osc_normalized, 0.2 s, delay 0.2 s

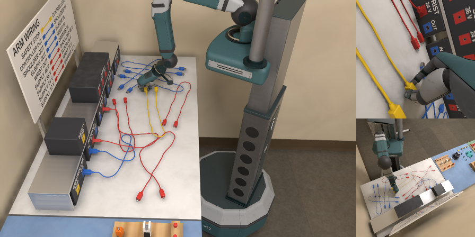R 485 127 816, 26 -27 -93, 73 69 1, 5, tips 15 31 125, 16 58 126, 7 44 69. Base. Camera -320 1226 1814, 36 -66 -66, -87 -49 1

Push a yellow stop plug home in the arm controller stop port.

[-0.006, 0.007, -0.006, -0.146, -0.234, 0.188, 1.00, 0.000, 0.000, 0.000, 0.000, 0.000, 0.000, 0.000, 0.000, 0.000, 0.000, 0.000, 0.000]
